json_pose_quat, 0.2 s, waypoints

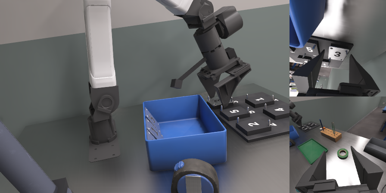R 309 -385 133, 71 64 -28, 69 -72 9, 75. L 391 339 29, 39 0 -92, 0 100 0, 75. Camera 99 -251 293, 14 93 -34, 97 -19 -12
{"right": {"position": [0.309, -0.385, 0.133], "rotation": [0.188, -0.733, -0.325, -0.568], "gripper": 0.075}, "left": {"position": [0.391, 0.339, 0.029], "rotation": [0.197, -0.002, 0.980, 0.002], "gripper": 0.075}}

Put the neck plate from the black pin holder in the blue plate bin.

{"left": {"position": [0.393, 0.340, 0.029], "rotation": [0.201, -0.001, 0.980, 0.003], "gripper": 0.060}}
